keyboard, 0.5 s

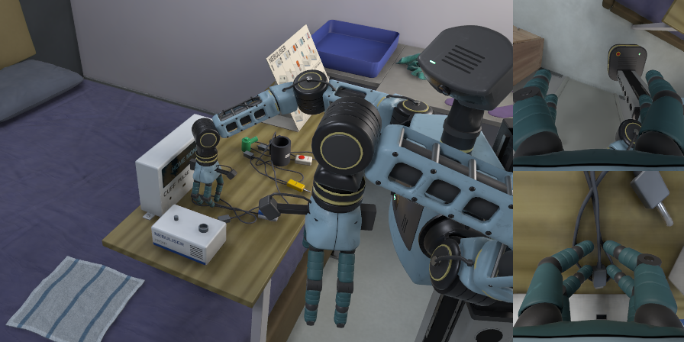R -103 914 1128, 2 100 -1, -42 0 -91, 11, tips 19 -13 131, 19 14 131, -19 19 132, -19 -16 131. L 110 496 457, 0 100 0, 6 0 100, 112, tips 19 66 131, 19 -66 131, -19 -66 131, -19 66 131. Base. Camera 932, 2 58 81, 100 -4 0

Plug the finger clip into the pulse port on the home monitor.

R> x11 thumb 0 8 0 index 0 -7 0 middle 0 4 0 ring 0 -4 0
